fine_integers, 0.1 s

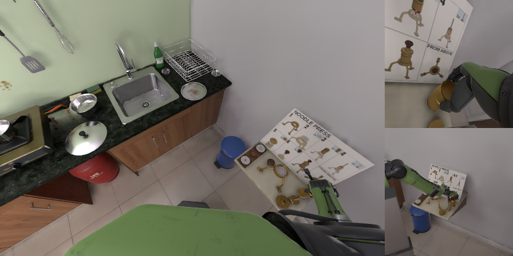R 292 -632 85, 0 -3 -100, 10 -99 3, 50, tips 16 14 124, 24 79 125, 6 80 125, -10 40 61. Base. Camera 119 5 918, 53 4 -84, 7 -100 0
29181,-63199,8549,31029,1591,-40,5010,1553,1434,12433,2388,7920,12521,598,7968,12498,-988,4022,6112,0,0,0

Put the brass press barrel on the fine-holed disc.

29125,-63236,8651,31013,1661,-38,3532,1603,3636,12032,2284,6723,12370,600,6771,12246,-990,4025,5914,1,0,1
